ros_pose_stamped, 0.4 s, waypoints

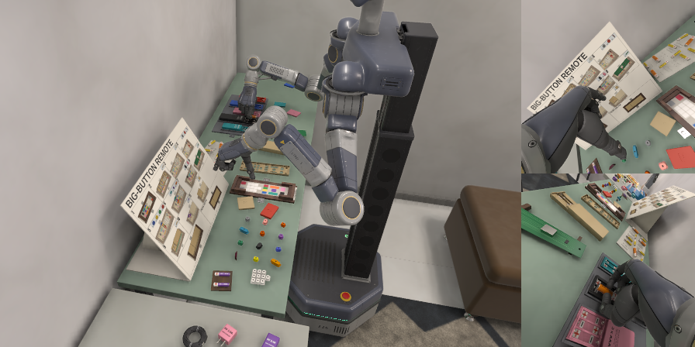R 464 -280 29, 0 1 -100, 2 100 1, 2, tips 18 34 107, 19 58 108, 6 45 64, -10 43 57, -22 41 52. L 389 328 204, 1 0 -100, -99 10 -1, 72, tips 15 12 123, 15 -106 124, 6 -44 74, -10 -40 66, -22 -39 60. Base. Camera 164 1177 915, 13 -76 -63, -98 -19 3
right_pose: {position: {x: 0.4643, y: -0.2796, z: 0.0292}, orientation: {x: 0.008, y: 1.000, z: 0.003, w: 0.000}}
right_gripper: {position: 0.0025}
right_thumb: {thumb_x: 0.0178, thumb_y: 0.0336, thumb_z: 0.1065}
right_index: {index_x: 0.0187, index_y: 0.0576, index_z: 0.1078}
right_middle: {middle_x: 0.0063, middle_y: 0.0446, middle_z: 0.0645}
right_ring: {ring_x: -0.0100, ring_y: 0.0426, ring_z: 0.0574}
right_little: {little_x: -0.0217, little_y: 0.0415, little_z: 0.0522}
left_pose: {position: {x: 0.3891, y: 0.3279, z: 0.2036}, orientation: {x: -0.669, y: 0.743, z: -0.001, w: 0.004}}
left_gripper: {position: 0.0721}
left_thumb: {thumb_x: 0.0150, thumb_y: 0.0124, thumb_z: 0.1229}
left_index: {index_x: 0.0155, index_y: -0.1056, index_z: 0.1237}
left_middle: {middle_x: 0.0060, middle_y: -0.0439, middle_z: 0.0744}
left_ring: {ring_x: -0.0103, ring_y: -0.0399, ring_z: 0.0657}
left_little: {little_x: -0.0218, little_y: -0.0387, little_z: 0.0595}
base: {forward: 0.0000, left: 0.0000, turn_left: 0.000}

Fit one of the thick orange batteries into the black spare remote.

right_pose: {position: {x: 0.4652, y: -0.2792, z: 0.0250}, orientation: {x: 0.017, y: 1.000, z: -0.002, w: -0.002}}
right_gripper: {position: 0.0001}
right_thumb: {thumb_x: 0.0183, thumb_y: 0.0369, thumb_z: 0.1051}
right_index: {index_x: 0.0193, index_y: 0.0538, index_z: 0.1058}
right_middle: {middle_x: 0.0063, middle_y: 0.0447, middle_z: 0.0645}
right_ring: {ring_x: -0.0101, ring_y: 0.0427, ring_z: 0.0572}
right_little: {little_x: -0.0215, little_y: 0.0416, little_z: 0.0523}
left_pose: {position: {x: 0.3891, y: 0.3280, z: 0.2036}, orientation: {x: -0.669, y: 0.743, z: -0.002, w: 0.004}}
left_thumb: {thumb_x: 0.0151, thumb_y: 0.0124, thumb_z: 0.1232}
left_index: {index_x: 0.0152, index_y: -0.1061, index_z: 0.1234}
left_middle: {middle_x: 0.0060, middle_y: -0.0439, middle_z: 0.0743}
left_ring: {ring_x: -0.0104, ring_y: -0.0400, ring_z: 0.0657}
left_little: {little_x: -0.0215, little_y: -0.0386, little_z: 0.0593}
base: {forward: -0.0001, left: 0.0000, turn_left: 0.000}
